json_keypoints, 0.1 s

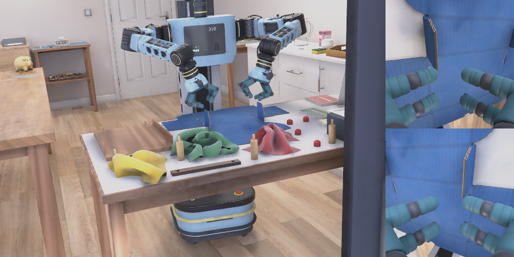R 572 -97 77, -3 37 -93, 10 -92 -37, 24, tips 19 -20 109, 19 21 110, -19 20 109, -19 -20 109. L 553 90 75, 4 -38 -93, 10 -92 38, 24, tips 19 20 109, 19 -20 109, -19 -21 109, -19 20 109. Base. Camera 2247 -413 491, -95 14 -28, 17 98 -7
{"right": {"points": [574.8, -141.3, 187.9, 569.5, -76.2, 84.8, 573.9, -117.2, 68.3], "thumb": [18.6, -19.8, 109.3], "index": [18.6, 20.9, 109.6], "middle": [-18.6, 20.1, 109.4], "ring": [-18.6, -19.9, 108.9]}, "left": {"points": [547.8, 135.0, 185.7, 555.1, 69.8, 82.9, 550.8, 110.2, 66.3], "thumb": [18.6, 19.8, 108.9], "index": [18.6, -20.4, 109.0], "middle": [-18.6, -20.6, 109.3], "ring": [-18.6, 20.5, 108.8]}, "base": [0.0, 0.0, 0.000]}

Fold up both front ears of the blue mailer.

{"right": {"points": [509.1, -175.0, 178.2, 503.5, -120.2, 69.4, 507.8, -161.7, 57.0], "thumb": [18.6, -20.4, 109.4], "index": [18.6, 20.3, 109.2], "middle": [-18.6, 19.5, 109.8], "ring": [-18.6, -19.9, 108.7]}, "left": {"points": [476.4, 153.2, 177.6, 481.6, 98.6, 68.6, 477.1, 139.9, 56.3], "thumb": [18.6, 20.3, 109.0], "index": [18.6, -20.2, 109.0], "middle": [-18.6, -20.8, 109.6], "ring": [-18.6, 20.5, 108.5]}}
